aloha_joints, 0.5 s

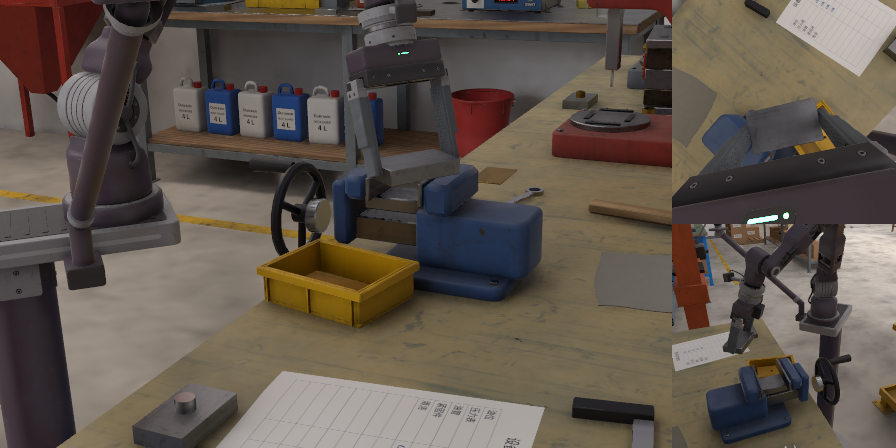R joints -30 31 -48 108 8 43 -118, 468 -148 196, 5 -32 -95, -99 -17 0, 100. Camera 20 -1264 527, 28 90 -32, 95 -31 -4
[-0.517, 0.540, -0.845, 1.884, 0.138, 0.753, -2.061, 0.91]

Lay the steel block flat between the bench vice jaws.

[-0.694, 0.442, -0.751, 1.890, 0.033, 0.745, -2.134, 0.78]
